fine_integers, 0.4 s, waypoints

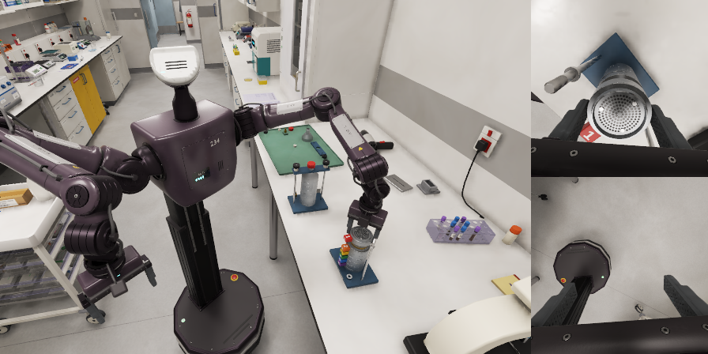R 323 -378 314, 0 0 -100, 0 -100 0, 110. L 572 288 181, 0 0 -100, 98 18 0, 75. Base. Camera 789 -398 901, -57 57 -59, 72 70 -1
32331,-37819,31414,-31412,-4,33,11000,57230,28832,18072,-20058,-24171,-20,7549,0,0,0

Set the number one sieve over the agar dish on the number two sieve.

32368,-37821,31404,-31420,-5,20,11000,57307,28746,17055,-20063,-24165,-5,6758,2,-5,-2
